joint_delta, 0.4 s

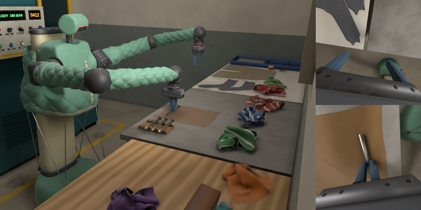R joints 97 17 -96 97 -84 85 -13, 737 117 818, 0 0 -100, -100 -3 0, 11. L joints 142 79 -127 100 101 -102 19, 652 646 996, 0 0 -100, 0 -100 0, 110. Torso joints 457. Base. Camera 1479 -1346 1393, -47 82 -32, 86 51 2

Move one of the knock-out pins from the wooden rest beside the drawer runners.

R501500500500501501500515
